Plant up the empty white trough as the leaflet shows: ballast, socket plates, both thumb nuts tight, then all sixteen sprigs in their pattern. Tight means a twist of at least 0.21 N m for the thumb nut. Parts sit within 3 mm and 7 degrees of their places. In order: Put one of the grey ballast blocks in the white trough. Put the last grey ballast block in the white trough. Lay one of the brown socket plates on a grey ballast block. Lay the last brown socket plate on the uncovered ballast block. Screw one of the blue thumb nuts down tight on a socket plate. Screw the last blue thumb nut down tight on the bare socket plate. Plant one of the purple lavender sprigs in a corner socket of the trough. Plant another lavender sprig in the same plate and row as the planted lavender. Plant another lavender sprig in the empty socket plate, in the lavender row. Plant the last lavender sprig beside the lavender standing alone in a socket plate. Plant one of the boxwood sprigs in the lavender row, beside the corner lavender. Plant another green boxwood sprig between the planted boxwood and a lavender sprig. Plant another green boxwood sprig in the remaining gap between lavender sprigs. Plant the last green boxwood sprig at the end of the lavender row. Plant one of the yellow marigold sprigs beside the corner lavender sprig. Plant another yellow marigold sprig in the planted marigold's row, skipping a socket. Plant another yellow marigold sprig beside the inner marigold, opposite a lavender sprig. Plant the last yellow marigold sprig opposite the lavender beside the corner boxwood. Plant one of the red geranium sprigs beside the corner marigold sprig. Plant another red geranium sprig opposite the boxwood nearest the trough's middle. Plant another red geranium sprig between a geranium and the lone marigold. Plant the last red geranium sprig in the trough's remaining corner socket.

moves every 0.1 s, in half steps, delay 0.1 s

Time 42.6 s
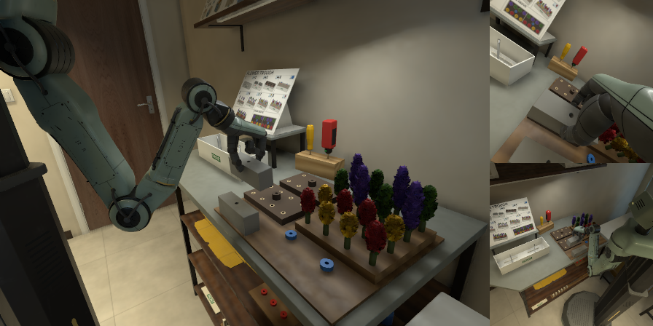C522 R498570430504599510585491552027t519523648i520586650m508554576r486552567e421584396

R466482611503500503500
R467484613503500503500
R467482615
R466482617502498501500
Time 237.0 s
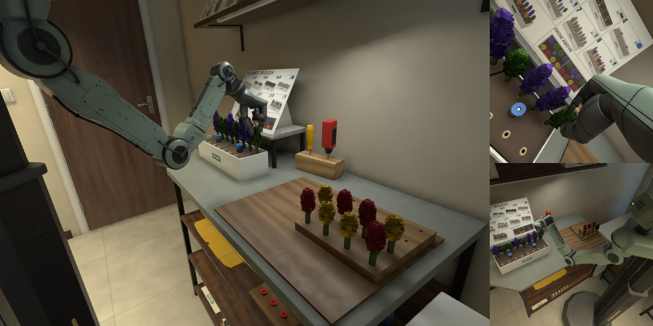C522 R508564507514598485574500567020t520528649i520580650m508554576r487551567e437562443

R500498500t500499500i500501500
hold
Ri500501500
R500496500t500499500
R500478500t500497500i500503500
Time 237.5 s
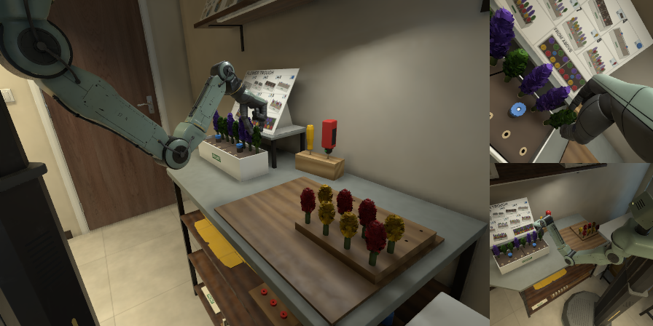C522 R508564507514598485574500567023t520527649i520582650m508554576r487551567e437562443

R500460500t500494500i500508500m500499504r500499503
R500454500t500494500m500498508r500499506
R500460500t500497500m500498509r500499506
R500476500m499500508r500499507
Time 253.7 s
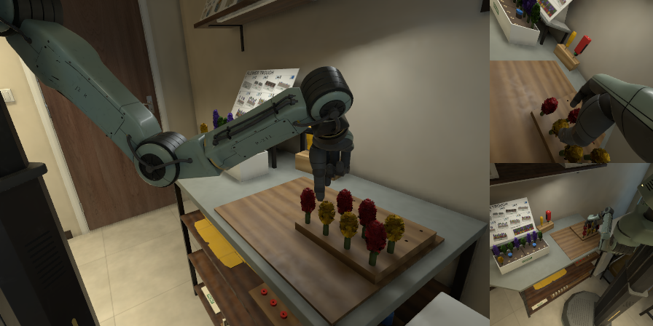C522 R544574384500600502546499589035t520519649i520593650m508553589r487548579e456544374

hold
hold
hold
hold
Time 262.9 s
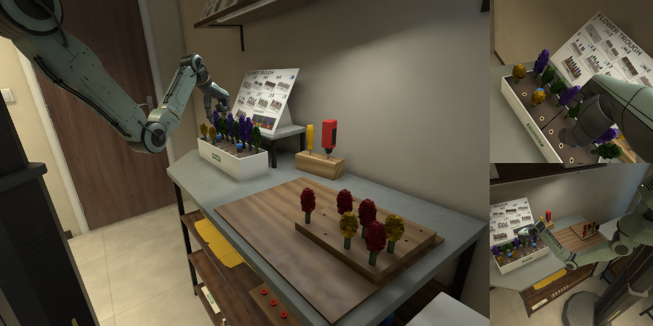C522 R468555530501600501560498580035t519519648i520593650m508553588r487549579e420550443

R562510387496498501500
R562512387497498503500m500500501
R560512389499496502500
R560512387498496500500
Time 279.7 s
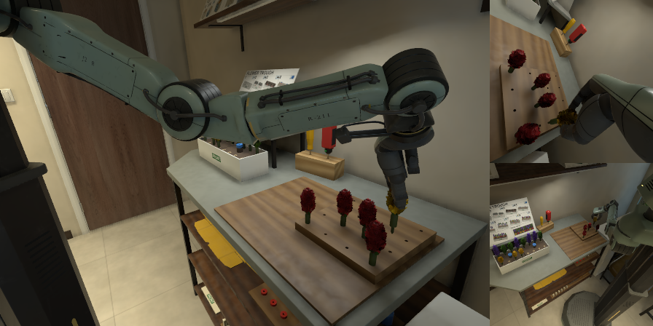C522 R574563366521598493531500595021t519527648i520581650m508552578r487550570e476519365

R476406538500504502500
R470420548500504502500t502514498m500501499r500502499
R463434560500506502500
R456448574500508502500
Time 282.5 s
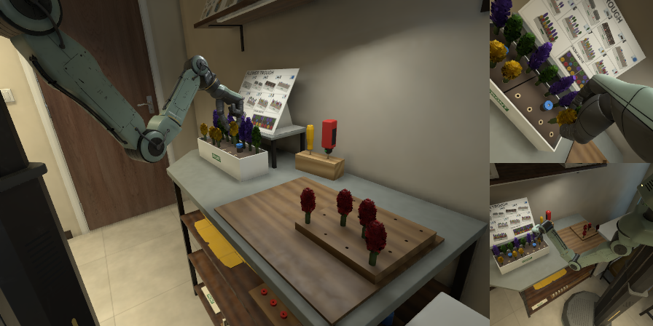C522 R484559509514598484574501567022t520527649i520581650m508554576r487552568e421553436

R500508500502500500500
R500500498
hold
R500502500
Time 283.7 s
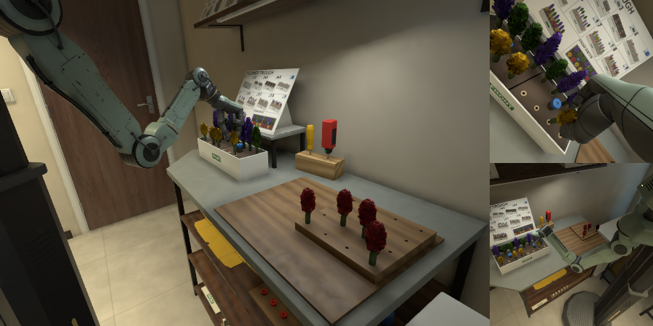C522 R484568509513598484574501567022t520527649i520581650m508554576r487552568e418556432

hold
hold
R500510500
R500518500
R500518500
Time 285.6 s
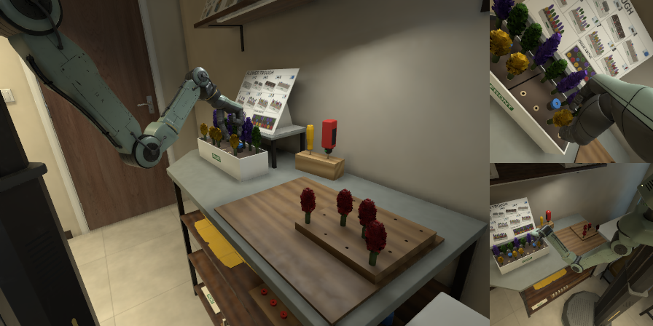C522 R484564508514598485574500567032t520521649i520589650m508553578r487551569e419556432

R544480406m499500507r500499507
R551496394503502503500m499499506r500500505
R552508391503502505500m500499505r500500503
R552512391503500505500
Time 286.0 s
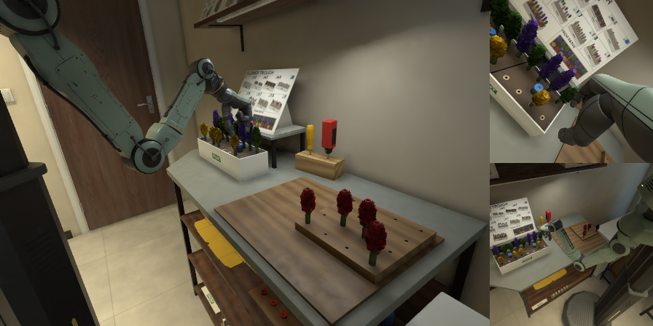C522 R494561486511599488575500567035t520519649i520593650m508552587r487549578e423559421

R552514389503500503500r500500501
R552514389503500503500
R552512391503500503500
R552514391503500503500
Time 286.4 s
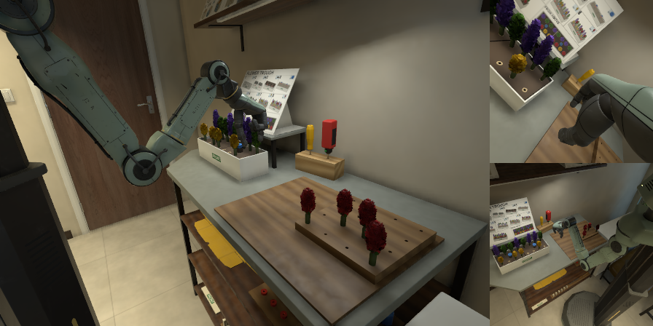C522 R506564461508599491574500567035t520519649i520593650m508552589r487549579e425561409

R552514391503502503500
R552514391503502503500
R552514391503500503500
R552514391505500503500
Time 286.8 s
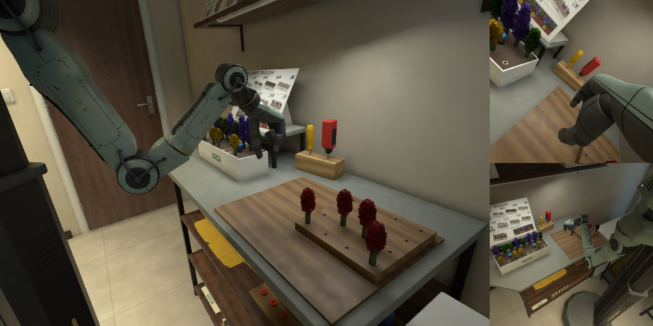C522 R517567437505600494574500567035t520519649i520593650m508552589r487549580e429561399

R552514389505500503500
R552512391503500503500
R549512396503502503500
R545512403503502503500
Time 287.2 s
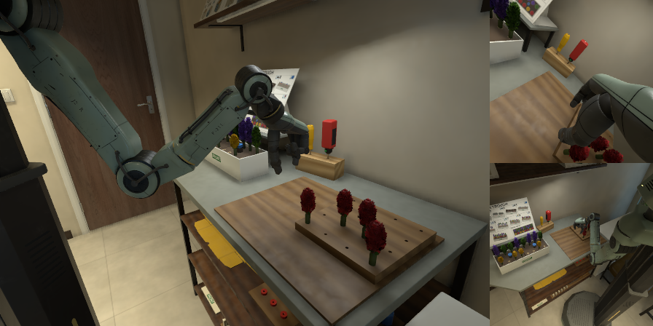C522 R528570415502600498574499567035t520519649i520593650m508552589r487549580e435559392

R537510421
R526506445500500502500
R512502473
hold
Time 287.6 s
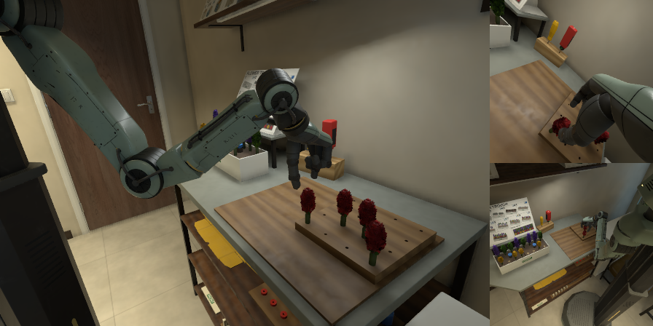C522 R536572397500600501574500567035t520519649i520593650m508552589r487549580e442555384

hold
hold
hold
hold
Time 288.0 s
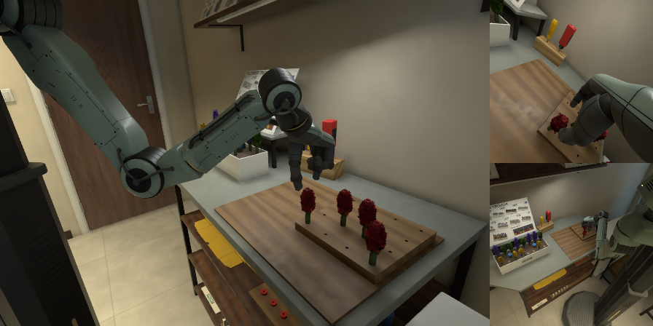C522 R536572397500600500574500567035t520519649i520593650m508552589r487549580e442555384

R500518500t500504500i500496500
R502536500t500505500i500495500
R500544500t500505500i500495500
R500540500t500504500i500495500
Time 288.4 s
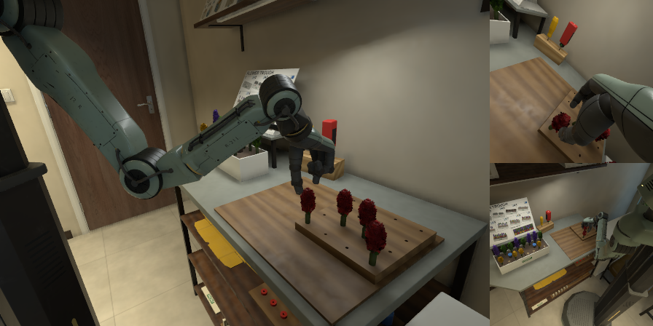C522 R536576397500600500574500567030t520522649i520590650m508552589r487549580e441556384

R500530500t500504500i500495500
R500518500500500498500t500504500i500495500
R498510500t499504500i500494500
Rt499500500i500499500
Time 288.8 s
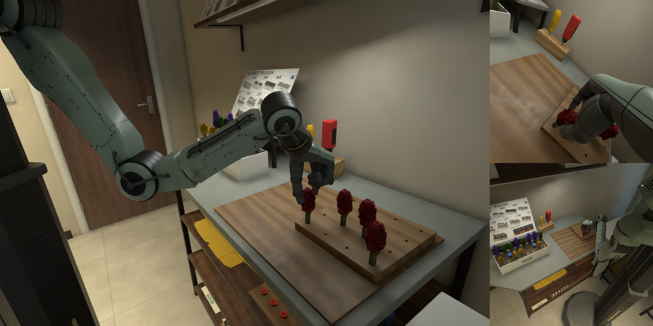C522 R536583397500600500574500567023t520526649i520585650m508552589r487549580e438557385

R500500500t500504499i500495499r500500499
Rt501510498i501490498m500500497r500500496
Rt502513497i502487497m500500496
Rm500500496r500500496
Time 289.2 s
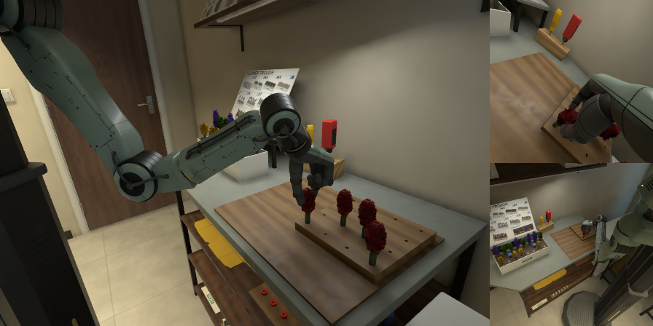C522 R536583397500600500574500567021t519527649i520583650m508552588r487549578e438557385

R500494500t501514497i502487497m500500496r500500497
R500472500m500500496r500500497
R500448500m500500496r500501497
R497432505
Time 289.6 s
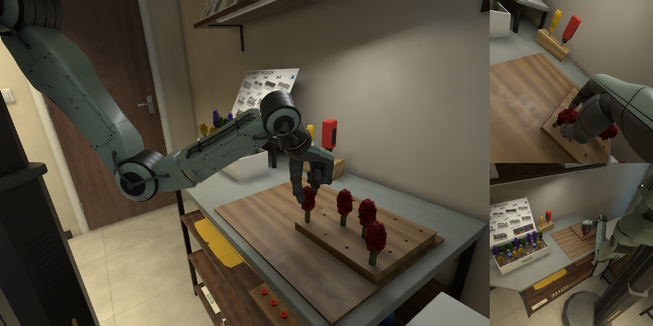C522 R536579397501600500574500567020t520528648i520582650m508552582r487549573e440556384

R492422516500500500500m500500496r500501497
R479416542
R465416568500500498500m500501497r500501497
R453426587
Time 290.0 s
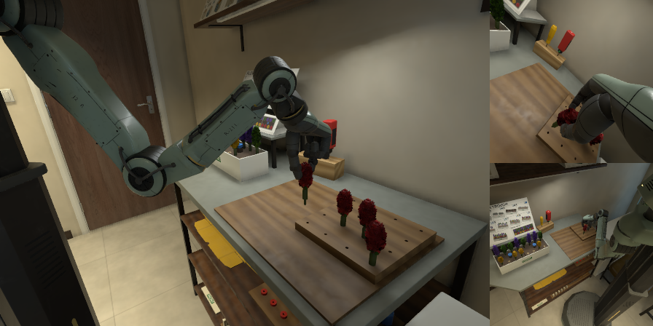C522 R533562403502600500574499567020t520528648i520582650m508552578r487550570e443554387

R445444599502500500500
R445458605502500500500
R443466608501498498500
R442474610503498497500
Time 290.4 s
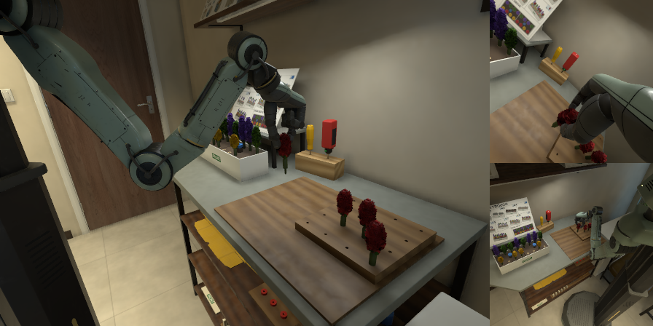C522 R523550422504600500575497566021t520528648i520582650m508553577r487551568e442555395

R440478611504500499500
R442478610504500499500
R442478610505500497500
R441478608
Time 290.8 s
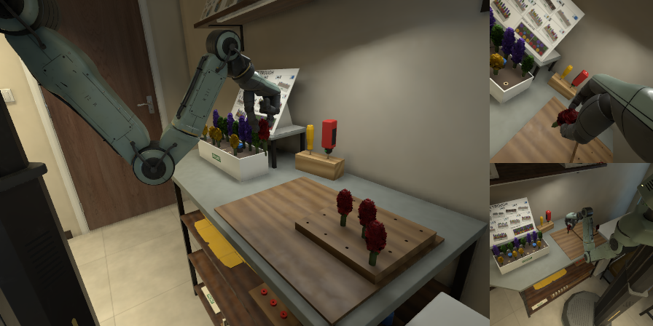C522 R509544450506600502575494566021t520528648i520582650m508553577r487551568e436557409

R441478608504498499500
R444478610504498501500
R443478608504500501500
R441478608504500501500
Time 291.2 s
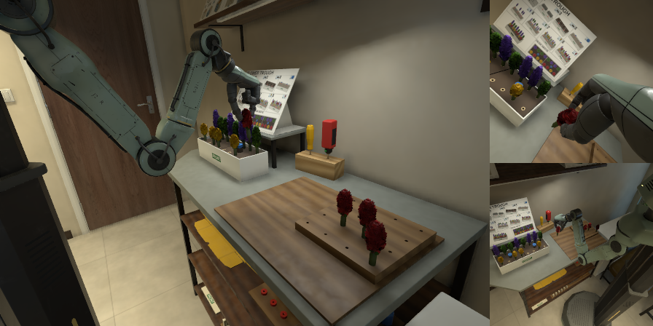C522 R496539475507600504574492566021t520528648i520582650m508553577r487551568e432555422

R441480608
R444478610502498501500
R444478610501498504500
R443478608
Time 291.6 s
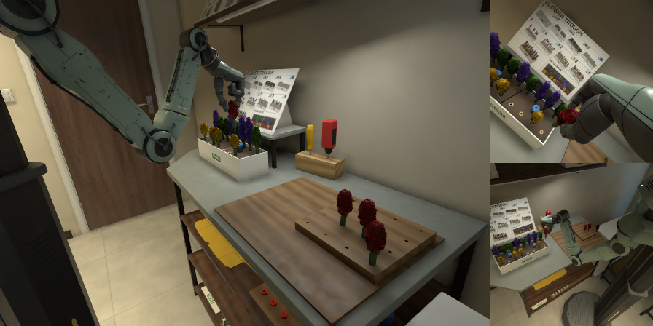C522 R484535497506600506574492566021t520528648i520582650m508553577r487551568e430552433

R443478608500500502500
R442478610501500504500
R442478610499500504500
R444482610499500502500
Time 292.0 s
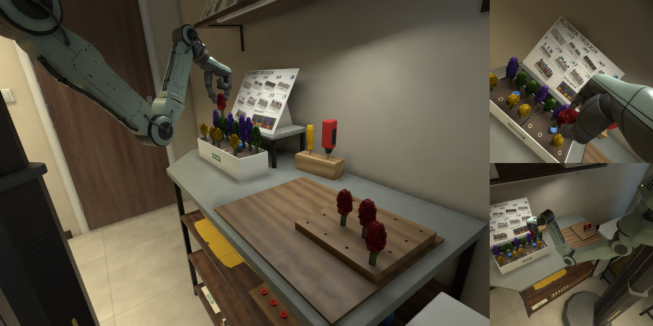C522 R470530525503600504575495566021t520528648i520582650m508553577r487551568e424541454

R444490612499500502500
R444504610499500502500
R445522605498498500500
R451552596
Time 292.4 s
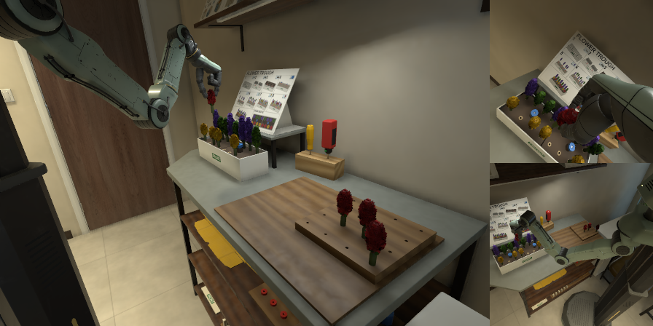C522 R457529549500600501575499567021t520528648i520582650m508553577r487551568e416530467

R460578581500500500500
R472596556
R485604530t502513498m500501499r500501499
R495592512502500501500
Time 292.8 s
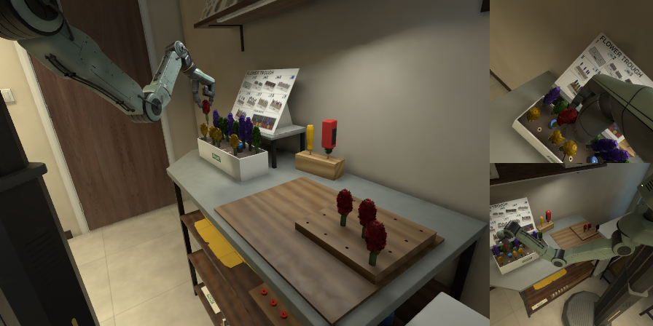C522 R449547565500600499575500567021t520528648i520582650m508553577r487551568e411531468

R500566502
R504534499
R501512498
hold
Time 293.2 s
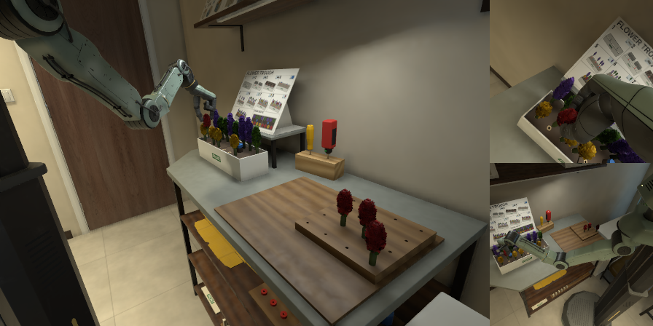C522 R448559566500600499574501567021t520528649i520582650m508554576r487552567e410534466

hold
R502510500
R503522497
R503524497
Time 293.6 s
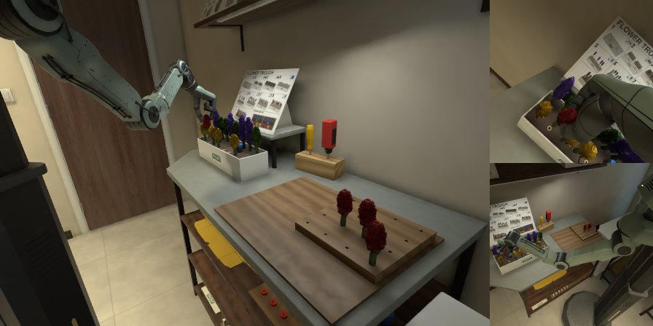C522 R448561566500600500574500567021t521528649i520582650m508554576r487552567e410535464

R502518500
R500518500
R500518500
R500510500
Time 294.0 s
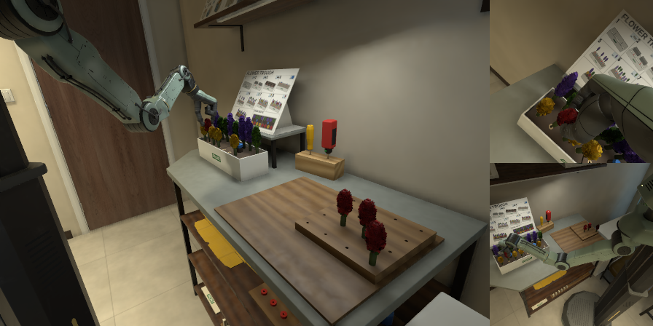C522 R449565566500600500575500567021t521528649i520582650m508554576r487552567e410537463

hold
hold
R500510500
R500520500
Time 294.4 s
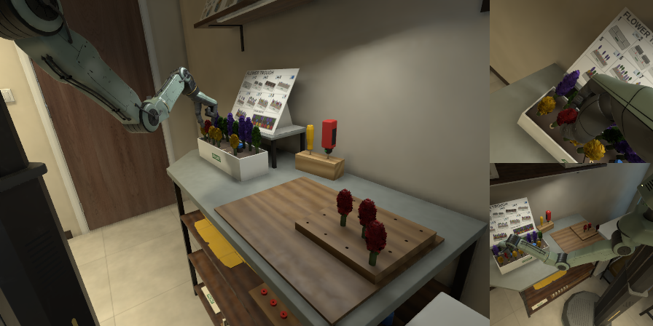C522 R449566566500600500575500567021t521528649i520582650m508554576r487552567e410537463

R500520500
R500512500
hold
R500502498
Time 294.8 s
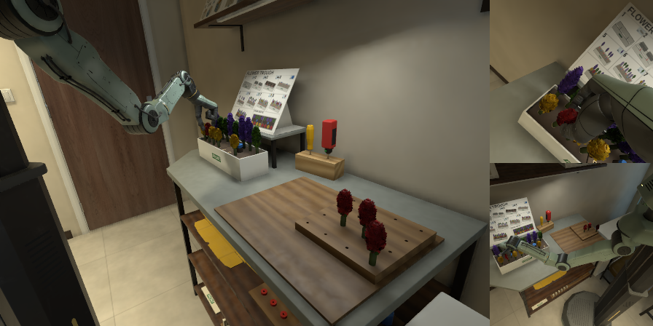C522 R449570566500600500574500567021t521528649i520582650m508554576r487552567e410538462

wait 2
R500500500t500507499i501493499
Rt499500500i500499500
Rt500499500i500501500
hold
R500498500t500499500i500501500
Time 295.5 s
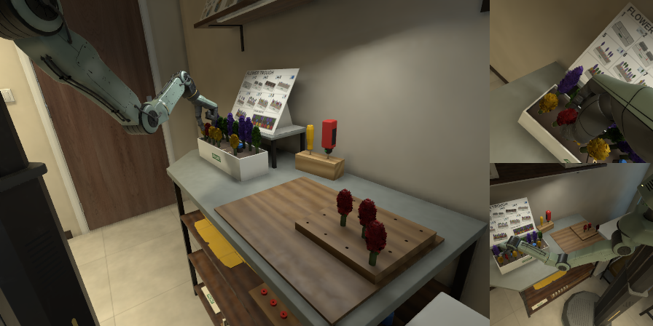C522 R449570566500600500575500567024t520526649i520584650m508554576r487552567e410538462

R500494500i500501500
R500470502t501495500i500505500m500500501r500500501
R500442500t500493500i500508500m500499506r500498506
R503414493m500499507
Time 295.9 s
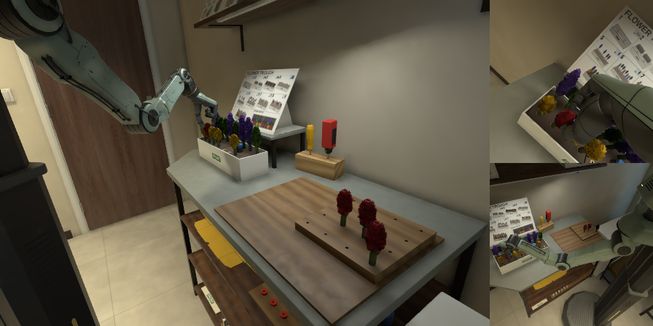C522 R449563566500600500575500567031t521522649i520589650m508554578r487551569e410536464

R509408477t499497500m500500507r500499506
R529444440m500500507r500499506
R547488403m500499506r500499506
R555512382498500500500r500499504
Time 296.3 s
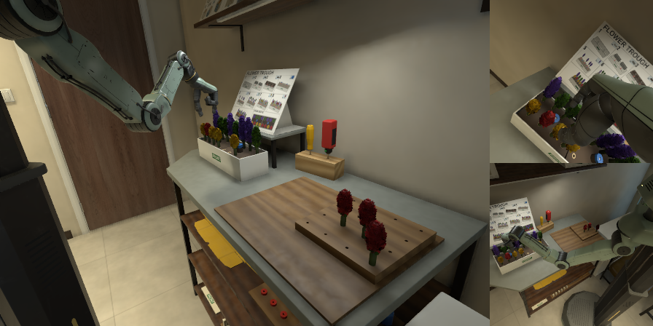C522 R453551556500600501574500567035t520519649i520593650m508553586r487549576e412536463

R554516380
R552516381m500500501
R553516383r500500501
R555516382
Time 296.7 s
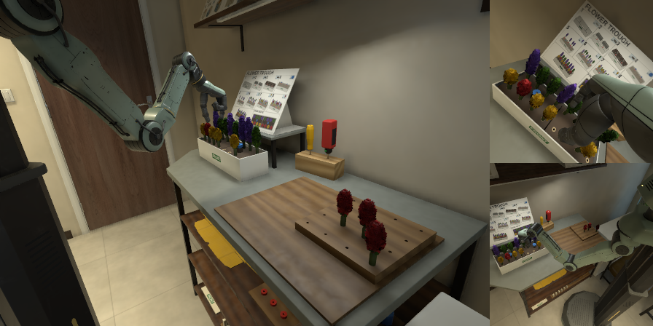C522 R466554527500600501574499567035t520519649i520593650m508552589r487549579e417551443

R555516382
R556516382
R557516384
R559516383
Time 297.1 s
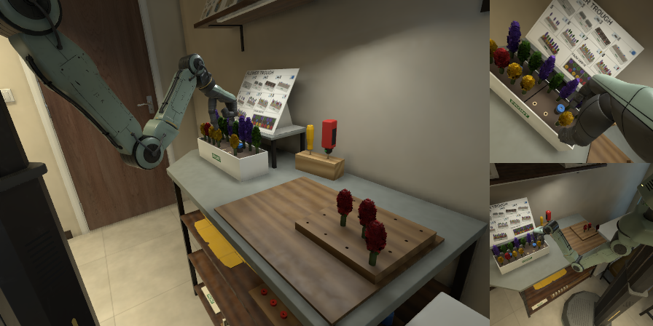C522 R476556504500600501574499567035t520519649i520593650m508552589r487549580e419556431

R561516385
R564516388
R565516390
R567514392
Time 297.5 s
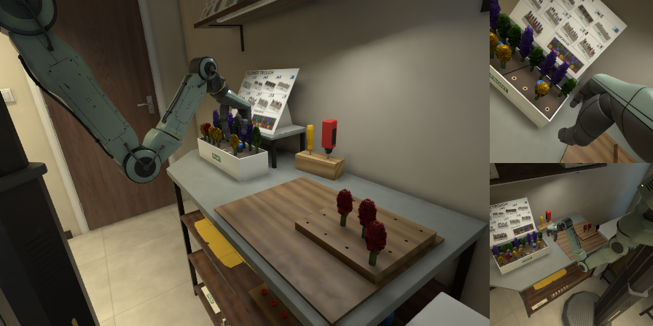C522 R490560479500600501574500567035t520519649i520593650m508552589r487549580e422561417

R569516393
R572514397
R575514398
R577514400
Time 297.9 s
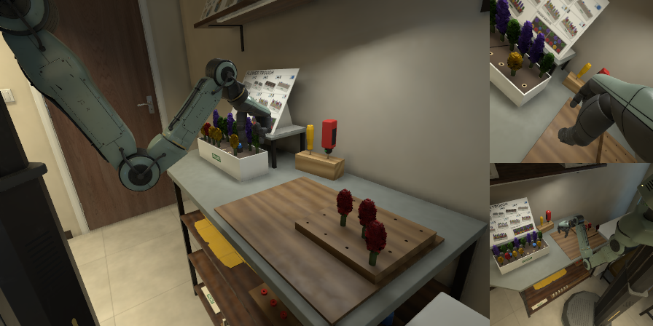C522 R506563455500600501574500567035t520519649i520593650m508552589r487549580e426561407

R577514400
R578512402
R580512403
R582514405
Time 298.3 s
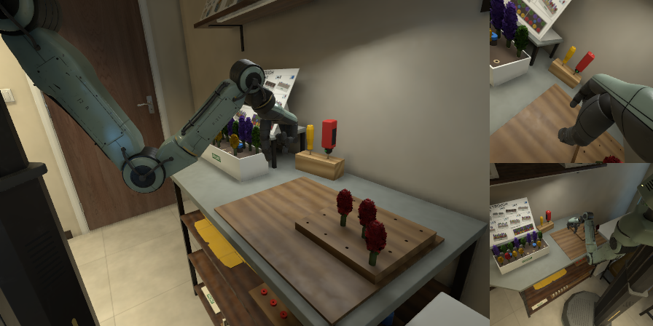C522 R526567430499600500574500567035t520519649i520593650m508552589r487549580e437558397

R582514405
R582514405
R582512405
R579512407
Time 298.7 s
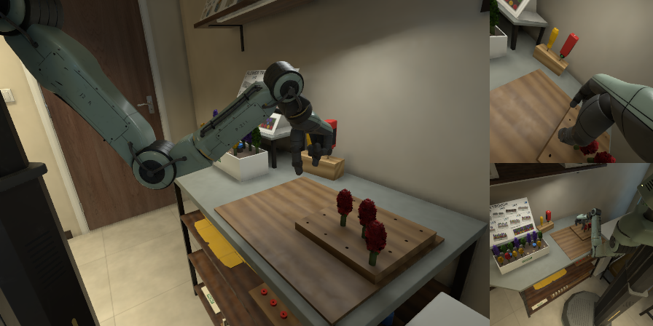C522 R544570408499600500574501567035t520519649i520593650m508552589r487549580e449551388

R574512415
R560508432
R540504454499500496500
R519502477
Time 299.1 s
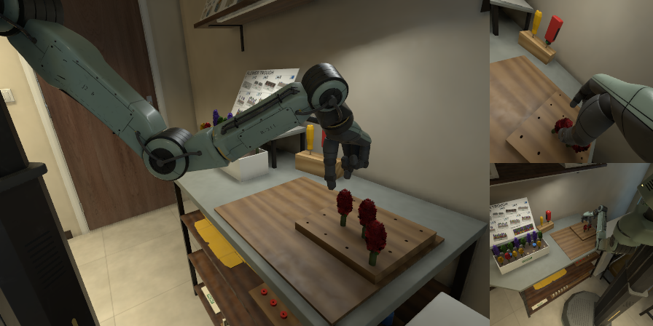C522 R557572393499600501574500567035t520519649i520593650m508552589r487549580e458544382

R505500495
hold
hold
hold
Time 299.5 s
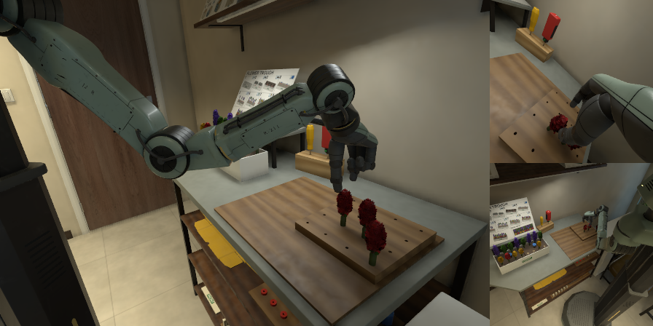C522 R558572392500600500574500567035t520519649i520593650m508552589r487549580e459543380

R500500500
R500510500t500504500i500496500
R500528500t500506500i500495500
R498540500i500494500
R500542500t500505500i500494500
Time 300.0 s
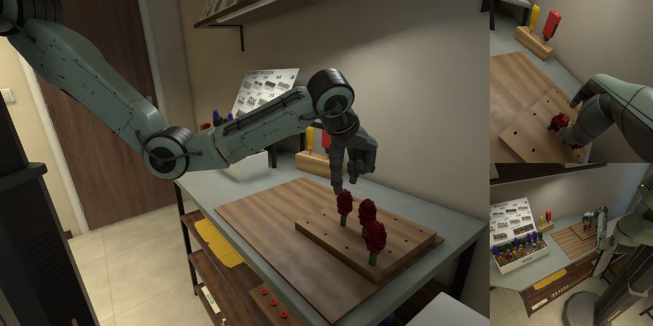C522 R558575391500600500574500567030t520522649i520589650m508552589r487549580e458544381

R500536500t500504500i500494500
R500524500500500500500t499504500i500494500
R498514500t499501500i500494500
Rt500505499i500495499r500500499
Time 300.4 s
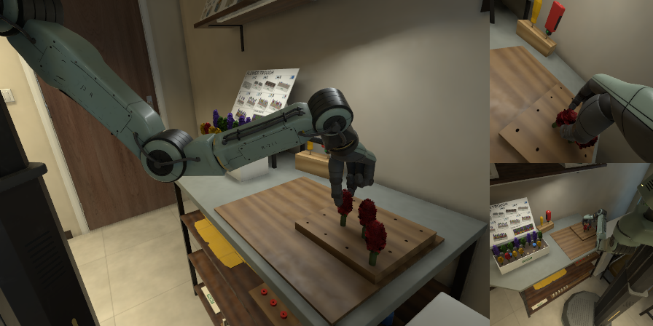C522 R559583391500600500574500567023t519526649i520583651m508552589r487549580e457545381

Rt501510498i501491498m500500497r500500496
Rt502515497i502488497m500499496
Rr500500496
R500484500t501515497i502485496m500500496r500500497
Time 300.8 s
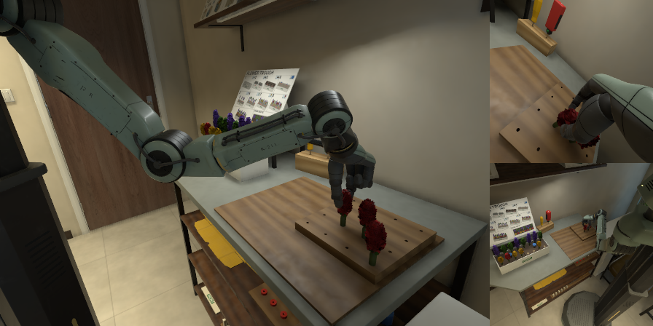C522 R558584392500600500574500567021t519527649i520582650m508552587r487549577e456545381

R500460500m500500496r500500497
R499436502m500500496r500500497
R497424505i502486497m500500496r500501497
R490412517
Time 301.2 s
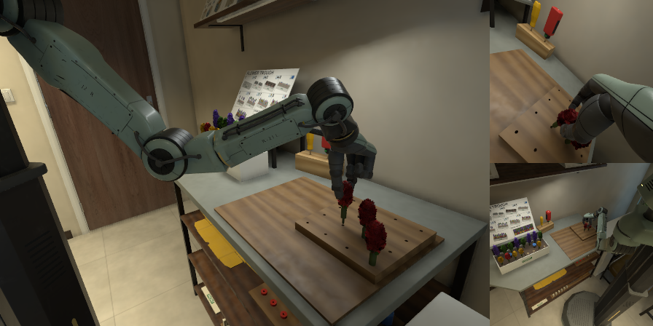C522 R558575392501600500574500567020t519527649i520581650m509552582r487549573e458544381

R476400537m500500496r500501497
R461404561
R449418580
R441440592t502514497m500502499r500501498
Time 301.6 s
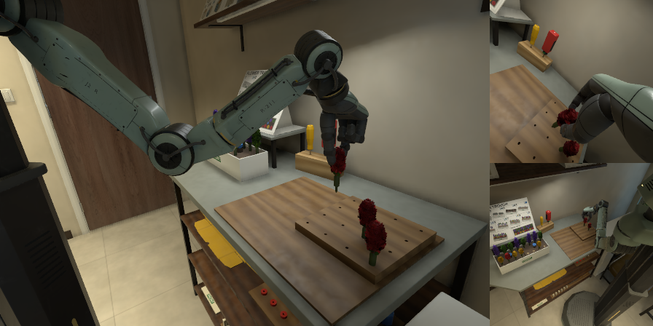C522 R553555400501600500574499567020t519528649i520582650m509552577r487550569e460542384

R436456601500500500500
R433470606
R431478609
R431484609502500500500
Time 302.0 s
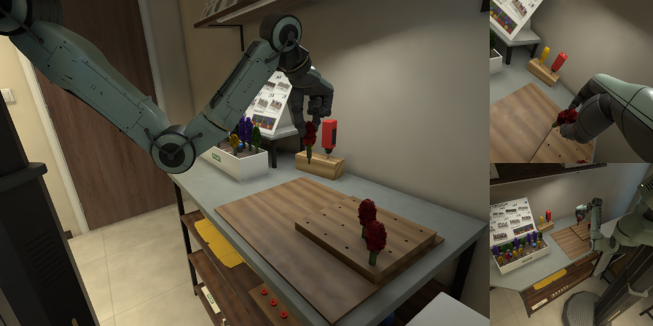C522 R540544421502600500575499567021t520528649i520582650m509554576r487551567e457546395

R431486607
R431486607502498500500
R431486607504498499500
R433486606504500499500
